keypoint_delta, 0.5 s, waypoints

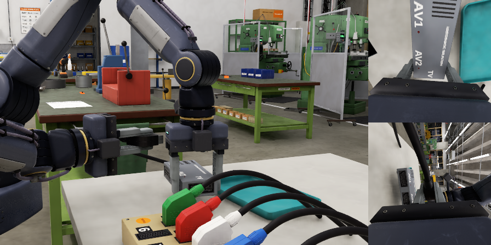R -76 170 810, 82 0 57, 0 -100 0, 19. L 25 253 768, 0 100 -1, 97 0 26, 71. Camera 1105, 0 17 99, 100 0 0

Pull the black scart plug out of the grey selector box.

R502500499497480503497519502 L499535499522501506478501495
